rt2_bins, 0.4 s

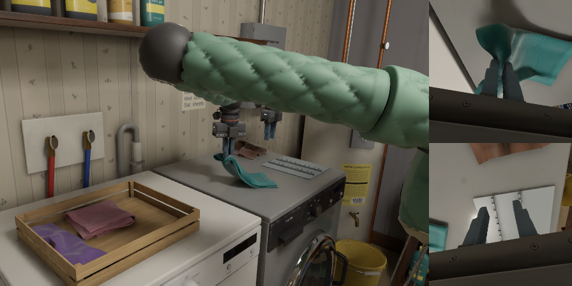R 776 -259 117, 0 0 -100, 6 -100 0, 38. L 732 83 110, -1 0 -100, -49 -87 1, 9. Base. Camera 35 944 449, 64 -72 -26, -74 -67 4

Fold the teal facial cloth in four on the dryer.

0 128 128 128 128 128 128 168 111 140 162 128 127 159 238 128 128 128
